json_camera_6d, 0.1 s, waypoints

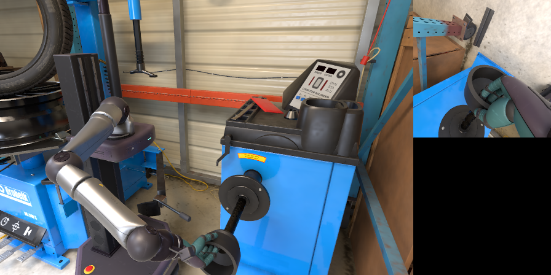R 24 304 715, 64 -25 72, 25 96 12, 2, tips 16 38 124, 22 58 125, 4 52 124, -12 57 121, -26 66 109. Camera 1304, 0 -93 -38
{"arm": {"position": [0.024, 0.304, 0.715], "rotation": [0.725, -0.107, -0.681, 0.250, 0.961, 0.115], "gripper": 0.002, "thumb": [0.016, 0.038, 0.124], "index": [0.022, 0.058, 0.125], "middle": [0.004, 0.052, 0.124], "ring": [-0.012, 0.057, 0.121], "little": [-0.026, 0.066, 0.109]}}

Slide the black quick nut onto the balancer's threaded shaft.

{"arm": {"position": [0.028, 0.300, 0.726], "rotation": [0.734, -0.108, -0.671, 0.249, 0.962, 0.117], "gripper": 0.000, "thumb": [0.016, 0.078, 0.100], "index": [0.020, 0.037, 0.115], "middle": [0.005, 0.044, 0.120], "ring": [-0.011, 0.051, 0.119], "little": [-0.027, 0.067, 0.109]}}
